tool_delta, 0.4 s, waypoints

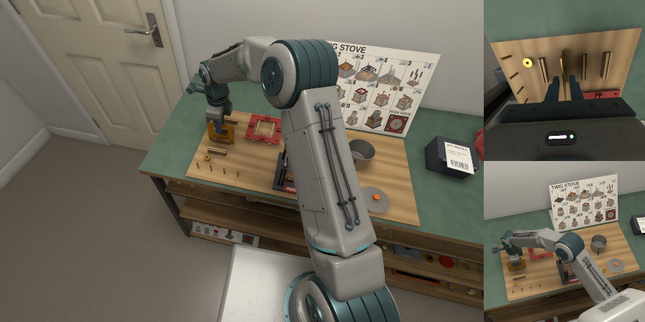R -77 616 588, 0 100 0, 24 0 97, 20. Camera 710, 0 81 58, 100 0 0

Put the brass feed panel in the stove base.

R500500500500499500488
